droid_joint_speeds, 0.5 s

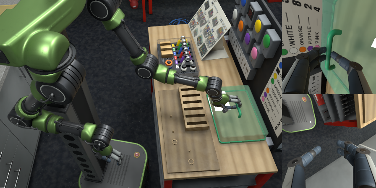R joints 3 -50 138 0 -108 0, 171 -225 957, 35 -2 -94, 94 -4 35, 40, tips 0 -29 145, 12 28 146, -12 28 146. L joints -6 22 66 -7 -71 22, 739 211 946, 82 22 -53, -51 -14 -85, 8, tips 0 12 145, 12 -13 146, -12 -13 147. Torso joints 768. Base. Camera 468 -673 2077, -18 60 -78, 98 21 -6

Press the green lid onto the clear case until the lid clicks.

[0.00, -0.01, 0.00, 0.00, 0.01, 0.00, 0.68, 0.000, 0.000, 0.000, 0.000, 0.000, 0.000, 0.000, 0.000, 0.000, 0.02, -0.14, 0.60, 0.02, -0.45, -0.07, 1.00, 0.000, 0.000, 0.002, 0.000, 0.000, 0.000, 0.000, 0.000, 0.000, 0.000, 0.000, 0.000, 0.000]
